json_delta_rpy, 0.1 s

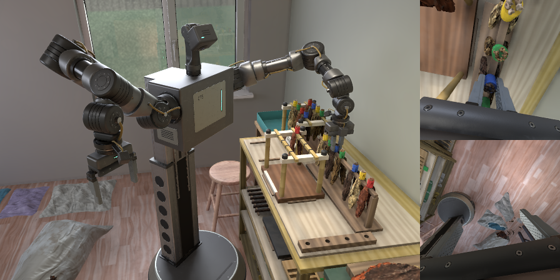R 270 -599 404, 0 0 -100, 0 -100 0, 110. L 574 330 204, 0 0 -100, 71 70 0, 21. Camera 940 -1033 931, -55 70 -46, 79 61 -3

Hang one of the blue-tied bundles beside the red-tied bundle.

{"left": {"grip": 0.17}}
